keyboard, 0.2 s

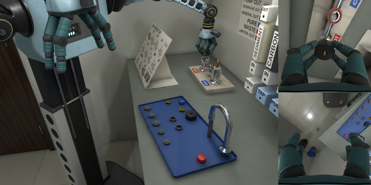R -126 141 411, 0 100 0, 61 0 79, 112, tips 19 -66 131, 19 66 131, -19 66 131, -19 -66 131. L 351 442 1160, 0 100 0, -90 0 -43, 29, tips 18 23 131, 19 -22 130, -19 -23 131, -19 22 131. Base. Camera 586, -4 51 86, 100 7 0

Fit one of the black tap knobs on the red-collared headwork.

L> f3 x16
